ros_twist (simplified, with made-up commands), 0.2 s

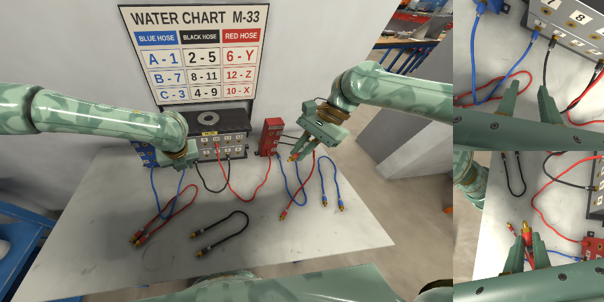R 400 -255 239, -14 38 -91, 94 35 0, 14. L 457 99 156, 23 4 -97, 20 -98 1, 32. Base. Camera 134 -9 581, 66 -8 -75, -12 -99 0

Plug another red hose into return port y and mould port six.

right_twist: {linear: {x: 0.066, y: -0.002, z: 0.150}, angular: {x: -0.08, y: -0.03, z: -0.90}}
right_gripper: {position: 0.000}
left_twist: {linear: {x: -0.054, y: -0.086, z: -0.001}, angular: {x: -0.11, y: 0.34, z: 0.34}}
left_gripper: {position: 0.032}
cmd_vel: {linear: {x: 0.000, y: 0.000}, angular: {z: 0.00}}
